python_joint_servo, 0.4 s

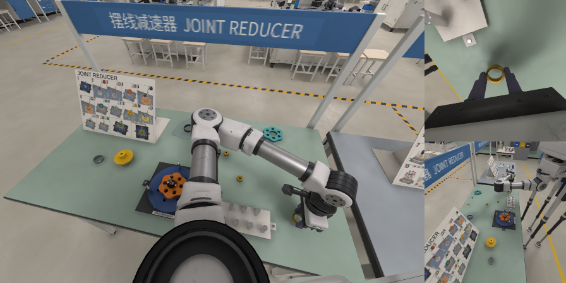R joints 2 87 97 133 97 87 -21, 370 -326 841, 0 0 -100, 91 -41 0, 38. Torso joints 632. Base. Head -9 49. Camera 248 -11 1421, 65 -10 -75, -15 -99 0
arm.servo_j([0.032, 1.514, 1.694, 2.315, 1.699, 1.519, -0.363])
arm.gripper.move(0.038)
torso.move(0.632)
base.move(0.000, 0.000, 0.000)
head.move(-0.149, 0.849)

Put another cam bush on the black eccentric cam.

arm.servo_j([-0.303, 1.577, 1.679, 2.435, 1.651, 1.493, 0.084])
arm.gripper.move(0.000)
